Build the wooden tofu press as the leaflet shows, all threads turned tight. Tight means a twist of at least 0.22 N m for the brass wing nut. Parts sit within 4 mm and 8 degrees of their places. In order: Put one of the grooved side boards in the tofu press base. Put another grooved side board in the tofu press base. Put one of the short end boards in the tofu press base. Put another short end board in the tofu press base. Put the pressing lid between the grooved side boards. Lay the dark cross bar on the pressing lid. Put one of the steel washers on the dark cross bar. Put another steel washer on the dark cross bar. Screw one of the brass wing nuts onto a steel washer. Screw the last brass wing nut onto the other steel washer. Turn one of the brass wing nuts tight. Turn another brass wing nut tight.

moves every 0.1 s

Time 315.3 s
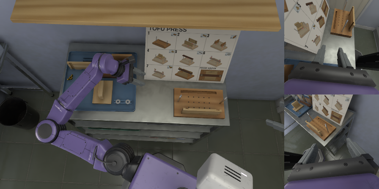C570 R633713302444564553569500572094e658689190 L498729348573568497496501400041e410709284

L439506528
L439506528e498497496
L438506528
L438506527499499501500
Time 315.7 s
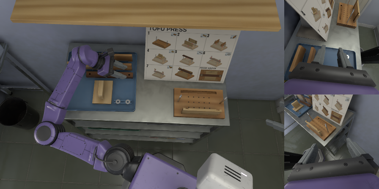C570 R633713302444564553569500572094e658689190 L476730358573568497496501400041e409709282

L438506527
L438506527
L439506527
L440506527
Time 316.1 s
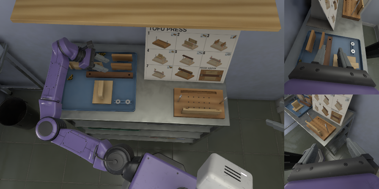C570 R633713302445564553569500572094e658689190 L454732368573568497496500400041e410707286

L442507526500499501500
L444509525
L449512522
L459518518
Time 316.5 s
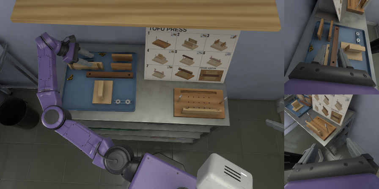C570 R633713302445564553569500572094e658689190 L435735377574568498497500400041e415704296

L471522513
L483518507
L492510503
hold
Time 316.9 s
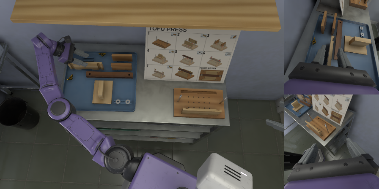C570 R633713303445564553569500572094e658689190 L429740379573568498497500400041e420704302

hold
hold
hold
hold
L500511500
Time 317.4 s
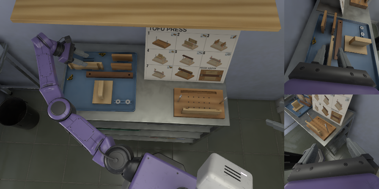C570 R633713302445564553569500572094e658689190 L429740379573568498497500400041e420704302

L501521500
L501529500
L501527500
L500519500
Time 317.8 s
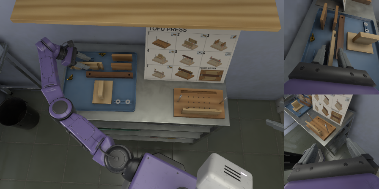C570 R633713303445564553569500572094e658689190 L429750379573568498497500400041e420705303

hold
hold
hold
L500500500500500500460
hold
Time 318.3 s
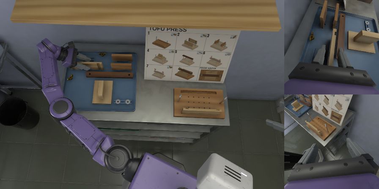C570 R633713302445564553569500572094e658689190 L429751379573569498497500400038e420705303

hold
hold
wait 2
L501483499
L503466499
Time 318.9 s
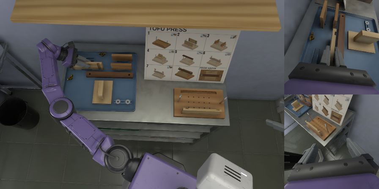C570 R633713303445564553569500572094e658689190 L429750379573568498497500400016e420705303

L512450497
L523446494
L538454490
L549466487
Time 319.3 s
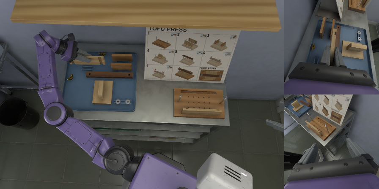C570 R633713302444564553569500572094e658689190 L436732377572569498497500400016e417704298

L558481485
L562491484
L564499484
L565502484
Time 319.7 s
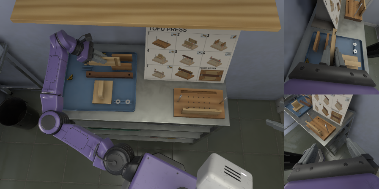C570 R633713302444564553569500572094e658689190 L458727372572569498497500400016e413706291

L565503484
L564504483
L564504483
L564504484500501499500
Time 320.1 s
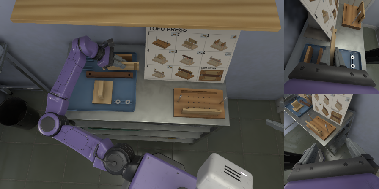C570 R633713303445564553569500572094e658689190 L481729366572569498497500400016e412707290

L565504484
L564505484
L565504484
L564504484
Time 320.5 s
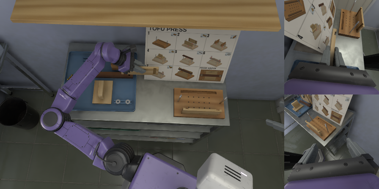C570 R633713303445564553569500572094e658689190 L504730360573569497496500400016e415705295

L564504484
L564505484e519491528
L565505484e523493530
L565505484
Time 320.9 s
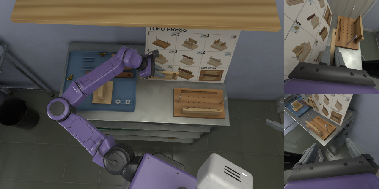C570 R633713302445564553569500572094e658689190 L527731354573569497496500400016e422701304

L565504484500501500500
L564504484
L563505484
L562506485
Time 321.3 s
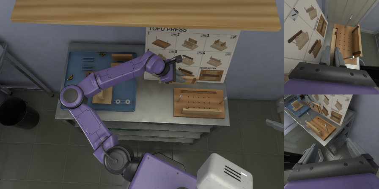C570 R633713303445564553569500572094e658689190 L550732348572569497495500400016e434698316

L560507486500500499500
L556509487
L548513488
L538516491
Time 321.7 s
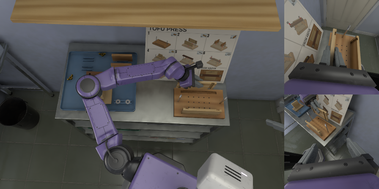C570 R633713303445564553569500572094e658689190 L570735343573569496495500400016e449695324

L523514495
L510508498
hold
hold
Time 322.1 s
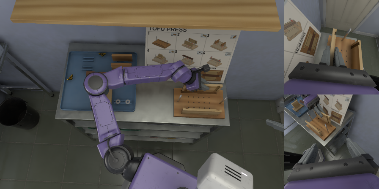C570 R633713303445564553569500572094e658689190 L576739342573568497495500400016e454696326

hold
hold
hold
L500506500
L500512499500501500500
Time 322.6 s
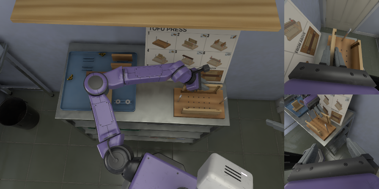C570 R633713302444564553569500572094e658689190 L576739342573568497495500400016e454696326

L500516499
L500515499
L500513500
L500510500
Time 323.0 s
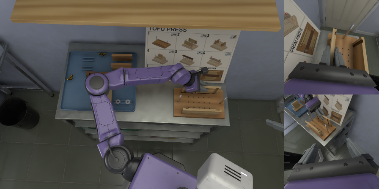C570 R633713303444564553569500572094e658689190 L576744342573568496494500400016e454698326

L500506501
hold
L500501502
hold
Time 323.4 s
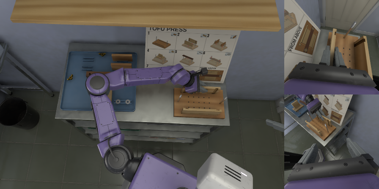C570 R633713302444564553569500572094e658689190 L576746342573568496494500400016e455698327

L499503501
L499506500
hold
L500503500
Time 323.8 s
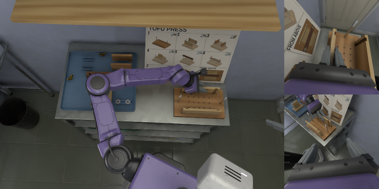C570 R633713302445564553569500572094e658689190 L576748342573568496494500400016e455699327

hold
hold
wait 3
L500501500500500500519
hold
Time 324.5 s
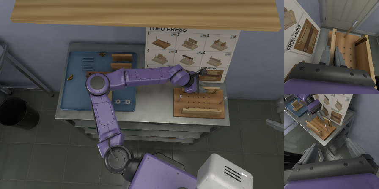C570 R633713302445564553569500572094e658689190 L576748342573568496494500400018e455699327

hold
hold
hold
hold
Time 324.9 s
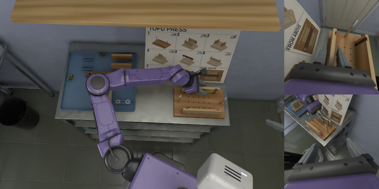C570 R633713302444564553569500572094e658689190 L576748342573568496494500400035e455699327

hold
L500482500
L498466500
L486455503
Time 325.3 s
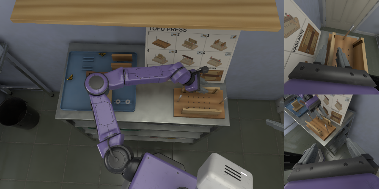C570 R633713303444564553569500572094e658689190 L576741342573568496494500400035e454697326

L472459506
L455471512
L443486514500500499504
L436497516
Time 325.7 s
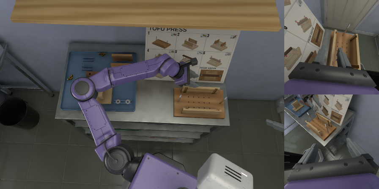C570 R633713302444564553569500572094e658689190 L560731346573568497495501400039e443695321

L435502516499499499500
L435503516
L435504516
L435505516500500500500
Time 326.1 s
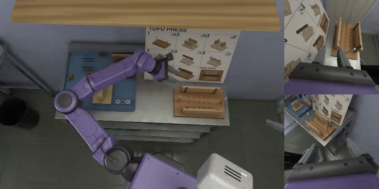C570 R633713302444564553569500572094e658689190 L536732352574567497496500400039e427700310

L435505517500500499500
L435505518
L436505520
L437505520499500500500
